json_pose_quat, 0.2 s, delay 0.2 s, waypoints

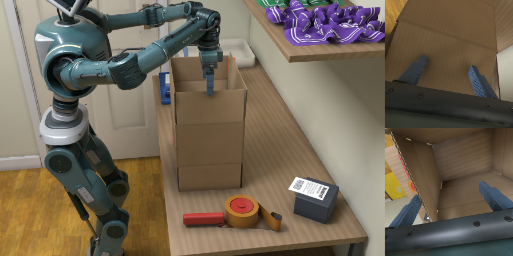R 484 -289 1191, 0 1 -100, 3 100 1, 110. L 488 -31 1151, 2 -64 -76, 100 5 -1, 80. Base. Camera 303 -1585 1828, 8 85 -53, 99 -11 -1
{"right": {"position": [0.484, -0.289, 1.191], "rotation": [0.002, 0.014, 1.000, 0.005], "gripper": 0.110}, "left": {"position": [0.488, -0.031, 1.151], "rotation": [0.244, 0.646, 0.682, -0.241], "gripper": 0.080}, "base": [0.000, 0.000, 0.000]}

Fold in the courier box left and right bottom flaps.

{"right": {"position": [0.484, -0.270, 1.187], "rotation": [0.003, 0.008, 1.000, 0.006], "gripper": 0.109}, "left": {"position": [0.487, -0.047, 1.147], "rotation": [0.246, 0.644, 0.683, -0.241]}}
